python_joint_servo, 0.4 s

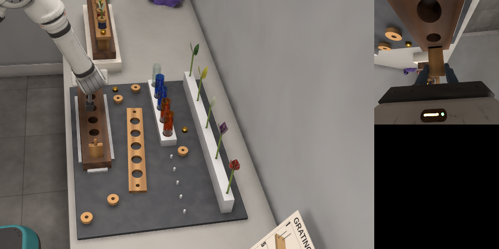R joints -11 40 119 86 52 26, 505 270 111, 0 81 -59, -100 0 0, 39. Torso joints 562. Base. Camera 481 -999 1154, 21 68 -70, 98 -20 9
arm.servo_j([-0.200, 0.697, 2.078, 1.493, 0.914, 0.459])
arm.gripper.move(0.039)
torso.move(0.562)
base.move(0.000, 0.000, 0.000)

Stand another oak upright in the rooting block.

arm.servo_j([-0.200, 0.763, 2.066, 1.535, 0.911, 0.390])
arm.gripper.move(0.029)
